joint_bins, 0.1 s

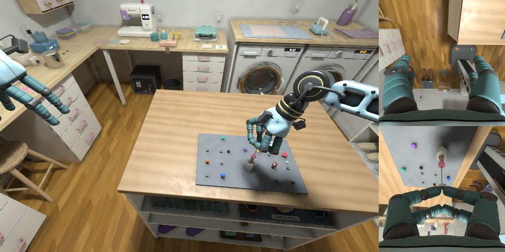R joints 104 54 -105 103 -65 72 33, 464 -159 156, -7 37 -93, -98 -18 0, 2, tips 19 -9 110, 19 9 109, -19 6 108, -19 -6 108. L joints 3 116 18 108 121 -100 114, 375 380 323, 0 0 -100, 0 -100 0, 112, tips 19 66 131, 19 -66 131, -19 -66 131, -19 66 131. Torso joints 722. Base. Camera 134 8 563, 69 6 -72, 9 -100 0

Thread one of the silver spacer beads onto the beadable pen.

128 128 128 128 128 128 128 0 128 128 128 128 128 128 128 128 128 128 128 128 128 128 128 128 128 128 128 255 128 128 128 128 128 128 128 128 128 128 128 128 128 128 128 128
